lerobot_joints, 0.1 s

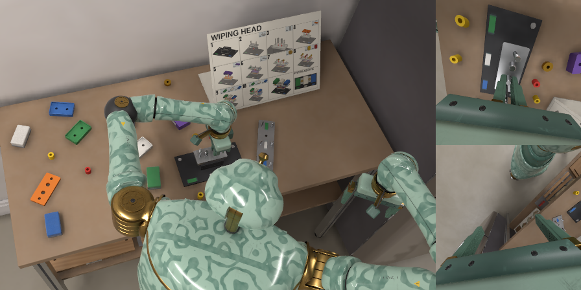R joints 20 134 7 131 164 -92 60, 300 -323 307, 0 0 -100, 0 100 0, 110. L joints 92 34 -95 106 115 -101 50, 456 127 70, 0 0 -100, 81 59 0, 11. Torso joints 320. Base. Camera -357 3 1506, 50 7 -86, 30 -95 9
{"right_j1.pos": 20.0, "right_j2.pos": 134.4, "right_j3.pos": 6.8, "right_j4.pos": 131.2, "right_j5.pos": 163.8, "right_j6.pos": -91.6, "right_j7.pos": 60.3, "right_grip.pos": 100, "left_j1.pos": 92.4, "left_j2.pos": 33.9, "left_j3.pos": -94.6, "left_j4.pos": 106.0, "left_j5.pos": 114.6, "left_j6.pos": -100.8, "left_j7.pos": 49.8, "left_grip.pos": 10, "t1.pos": 320.0, "forward.pos": 0.0, "left.pos": 0.0, "turn_left.pos": 0.0}

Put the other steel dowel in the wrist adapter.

{"right_j1.pos": 20.0, "right_j2.pos": 134.4, "right_j3.pos": 6.8, "right_j4.pos": 131.2, "right_j5.pos": 163.8, "right_j6.pos": -91.6, "right_j7.pos": 60.3, "right_grip.pos": 100, "left_j1.pos": 92.4, "left_j2.pos": 33.9, "left_j3.pos": -94.6, "left_j4.pos": 105.9, "left_j5.pos": 114.6, "left_j6.pos": -100.8, "left_j7.pos": 49.7, "left_grip.pos": 23, "t1.pos": 320.0, "forward.pos": 0.1, "left.pos": -0.1, "turn_left.pos": 0.0}
